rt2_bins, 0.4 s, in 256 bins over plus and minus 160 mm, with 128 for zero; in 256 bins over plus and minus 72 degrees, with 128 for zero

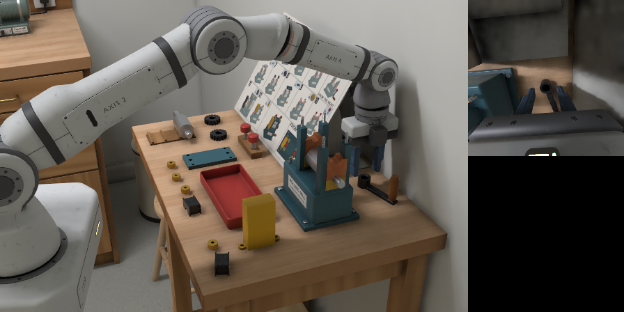R 730 278 896, 0 0 -100, 96 27 0, 44. Base. Camera 396 -794 1551, 4 87 -49, 100 -6 -3

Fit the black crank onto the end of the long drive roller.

0 128 128 111 128 128 128 153 128 128 128
